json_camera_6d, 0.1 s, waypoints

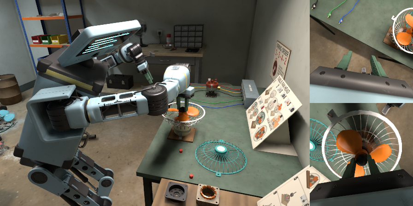R 147 27 1103, 6 90 43, -81 -21 55, 34. L -26 -144 1304, 46 81 37, -3 43 -90, 55. Base. Camera 1467, -4 -90 -43
{"right": {"position": [0.147, 0.027, 1.103], "rotation": [-0.582, 0.377, -0.720, -0.811, -0.208, 0.547], "gripper": 0.034}, "left": {"position": [-0.026, -0.144, 1.304], "rotation": [0.888, -0.401, -0.223, -0.033, 0.430, -0.902], "gripper": 0.055}, "base": [0.000, 0.000, 0.000]}

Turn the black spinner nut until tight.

{"right": {"position": [0.147, 0.027, 1.103], "rotation": [-0.586, 0.377, -0.717, -0.808, -0.210, 0.550], "gripper": 0.020}, "left": {"position": [-0.026, -0.144, 1.303], "rotation": [0.888, -0.401, -0.223, -0.033, 0.430, -0.902], "gripper": 0.055}, "base": [0.000, 0.000, 0.000]}
